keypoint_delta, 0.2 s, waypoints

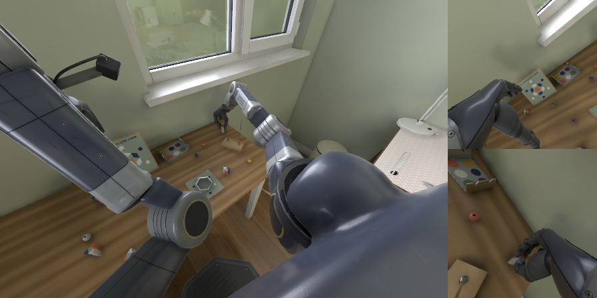R -9 530 688, 15 99 -8, -86 17 48, 12, tips 15 30 125, 24 55 125, 6 60 126, -10 40 64, -21 40 57. L -290 245 255, 0 100 0, 61 0 -79, 96, tips 15 12 123, 21 -106 124, 4 -106 125, -13 -107 122, -28 -104 102. Base. Camera 1327, 0 72 69, 100 0 0

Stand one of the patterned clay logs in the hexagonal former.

R497464495487503502509499493t500508498i499495498m500494497r500500497l501501498 L500500500
